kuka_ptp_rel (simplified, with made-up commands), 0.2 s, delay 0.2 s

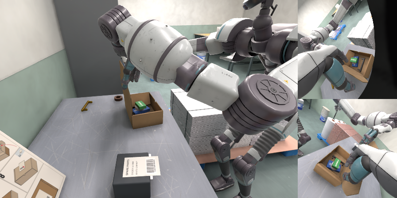R joints 90 62 -46 95 115 -85 -65, 692 -327 188, 7 12 -99, -6 99 12, 22, tips 22 37 152, 30 79 154, 6 80 154. L joints 110 18 -58 80 104 -94 -68, 747 -75 261, 16 -8 -98, 61 79 3, 83, tips 21 -6 153, 30 -109 155, 5 -109 155. Torso joints 376. Base. Camera 892 564 496, -30 -84 -44, -94 34 -2

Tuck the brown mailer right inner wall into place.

R: PTP_REL {A1 -2.39, A2 0.65, A3 -0.16, A4 0.56, A5 -0.16, A6 2.88, A7 0.65}
R: GRIP(23.3)
R: SET_thumb({thumb_x -0.6, thumb_y -6.1, thumb_z 1.3})
R: SET_index({index_x 0.5, index_y 3.4, index_z 1.0})
R: SET_middle({middle_x -1.0, middle_y 1.7, middle_z 0.7})
L: GRIP(82.4)
